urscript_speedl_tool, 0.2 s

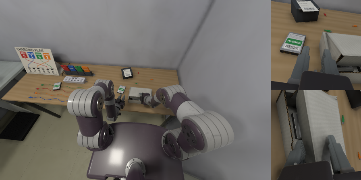R 49 757 426, -37 69 61, 8 -64 77, 44. L -117 736 416, 23 32 92, 97 0 -24, 25. Base. Camera 862, 0 84 55, 100 0 0

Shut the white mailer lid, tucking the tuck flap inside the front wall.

speedl(in_tool([0.000, 0.001, -0.005, 0.51, 0.02, 0.23]), a=5) # right
rq_move(144) # right
speedl(in_tool([0.013, -0.063, -0.010, 0.00, -0.20, -0.03]), a=5) # left
rq_move(171) # left
set_base([0.000, 0.000, 0.00])
